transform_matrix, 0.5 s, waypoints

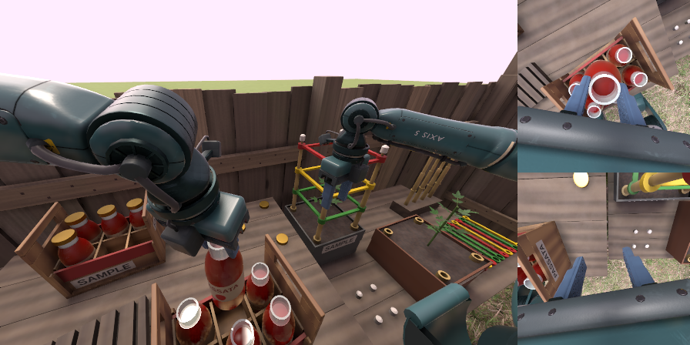R 380 -329 282, 0 1 -100, 20 -98 -1, 54. L 311 -31 320, 20 -17 -96, -64 -77 0, 39. Base. Camera 115 -30 564, 82 -29 -50, -33 -94 0
right matrix: 0.979 0.203 0.004 0.380 0.203 -0.979 0.008 -0.329 0.005 -0.007 -1.000 0.282; gripper: 0.054
left matrix: 0.744 -0.637 0.204 0.311 -0.613 -0.771 -0.171 -0.031 0.267 0.002 -0.964 0.320; gripper: 0.039
base: 0.000 0.000 0.000

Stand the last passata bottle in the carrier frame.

right matrix: 0.979 0.203 0.004 0.379 0.203 -0.979 0.008 -0.329 0.006 -0.007 -1.000 0.282
left matrix: 0.743 -0.636 0.206 0.309 -0.615 -0.772 -0.164 -0.031 0.263 -0.005 -0.965 0.222; gripper: 0.001
